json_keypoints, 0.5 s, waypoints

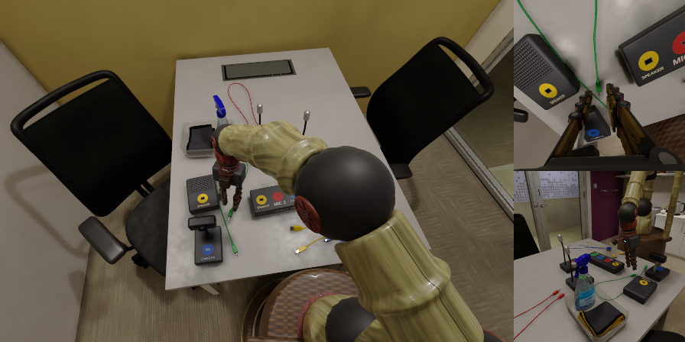R 394 306 78, -20 4 -98, -23 -97 1, 28. Base. Head 3 58. Camera 44 199 855, 53 3 -85, 5 -100 0
{"arm": {"points": [418.8, 301.5, 195.2, 399.8, 329.5, 77.5, 388.8, 282.3, 78.0]}, "base": [0.0, 0.0, 0.000], "head": [0.054, 1.013]}

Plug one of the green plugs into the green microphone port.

{"arm": {"points": [415.9, 305.2, 138.6, 396.7, 332.4, 20.8, 387.1, 284.9, 21.4]}, "base": [0.1, 0.0, 0.000], "head": [0.051, 1.013]}
